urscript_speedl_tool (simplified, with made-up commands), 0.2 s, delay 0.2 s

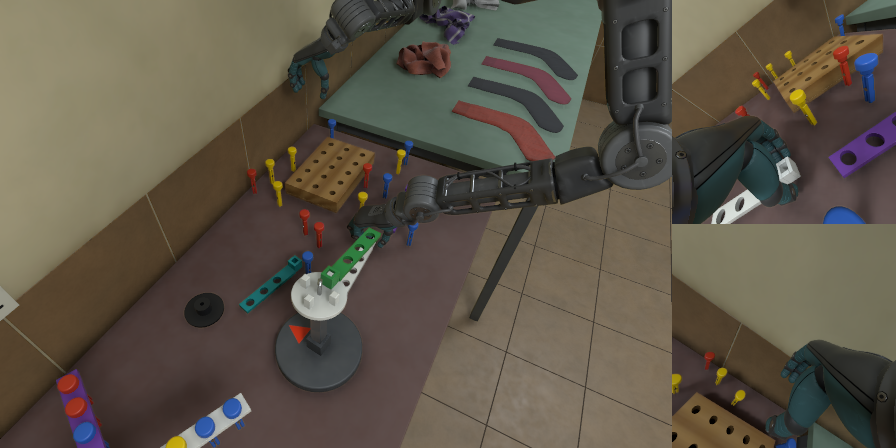R -57 549 956, 0 100 0, -88 0 47, 60, tips 15 9 124, 21 84 125, 4 84 125, -12 85 122. L 97 776 661, 1 100 0, 89 0 -45, 37, tips 15 -21 124, 24 -73 125, 6 -72 125, -10 -40 65. Base. Camera 797, 1 74 67, 100 -2 0

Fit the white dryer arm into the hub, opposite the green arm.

right: speedl(in_tool([0.000, 0.000, 0.000, 0.00, 0.00, 0.00]), a=5)
right: rq_move(96)
right: set_thumb([0.000, 0.000, 0.000])
right: set_index([0.000, 0.000, 0.000])
right: set_middle([0.000, 0.000, 0.000])
right: set_ring([0.000, 0.000, 0.000])
left: speedl(in_tool([0.000, 0.000, 0.000, 0.00, 0.00, 0.00]), a=5)
left: rq_move(240)
left: set_thumb([0.005, 0.008, -0.004])
left: set_index([0.001, -0.021, -0.004])
left: set_middle([0.000, -0.020, -0.004])
left: set_ring([0.000, 0.000, 0.000])
set_base([0.000, 0.000, 0.00])
